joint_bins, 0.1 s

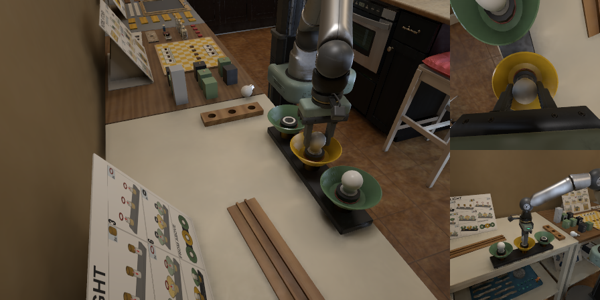R joints 24 34 -4 86 3 60 163, 551 -263 931, 1 0 -100, -21 -98 0, 43. Torso joints 453. Base. Camera 1055 -656 1424, -73 21 -65, 30 95 -3

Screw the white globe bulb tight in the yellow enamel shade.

128 128 128 128 128 128 128 89 128 128 128 128
